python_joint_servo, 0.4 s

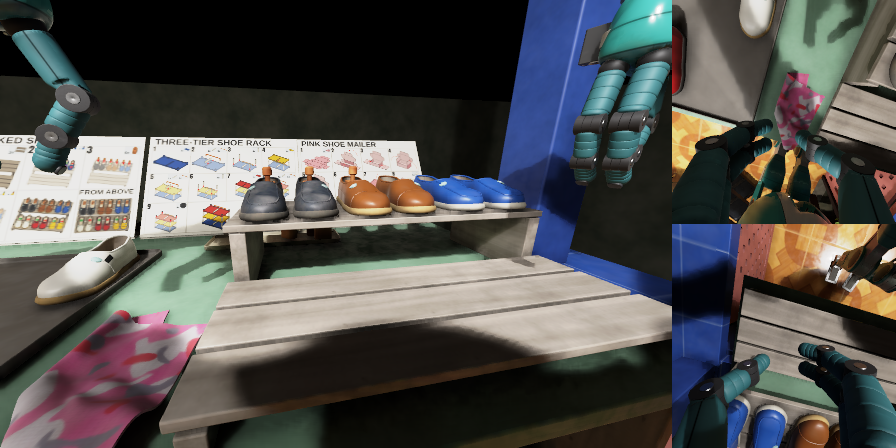R joints 144 91 -109 120 -73 80 114, 442 -282 194, 5 -3 -100, -49 87 -5, 31, tips 0 -24 146, 12 24 147, -12 23 147. L joints 114 92 -67 130 -70 92 2, 382 251 207, 1 0 -100, 44 -90 0, 24, tips 0 21 146, 12 -20 146, -12 -20 146. Torso joints 389. Base. Head 0 15. Camera 190 0 202, 97 0 -26, 0 -100 0
right.servo_j([2.507, 1.586, -1.906, 2.102, -1.270, 1.404, 1.984])
right.gripper.move(0.031)
right.move_thumb(0.000, -0.024, 0.146)
right.move_index(0.012, 0.024, 0.147)
right.move_middle(-0.012, 0.023, 0.147)
left.servo_j([1.984, 1.614, -1.173, 2.274, -1.214, 1.612, 0.031])
left.gripper.move(0.024)
left.move_thumb(0.000, 0.021, 0.146)
left.move_index(0.012, -0.020, 0.146)
left.move_middle(-0.012, -0.020, 0.146)
torso.move(0.389)
base.move(0.000, 0.000, 0.000)
head.move(-0.001, 0.263)

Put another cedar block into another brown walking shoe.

right.servo_j([2.507, 1.588, -1.906, 2.104, -1.271, 1.403, 1.984])
right.move_middle(-0.012, 0.024, 0.147)
left.servo_j([1.984, 1.613, -1.173, 2.274, -1.214, 1.612, 0.032])
left.gripper.move(0.025)
left.move_thumb(0.000, 0.021, 0.145)
left.move_index(0.012, -0.020, 0.147)
base.move(0.000, 0.011, 0.243)
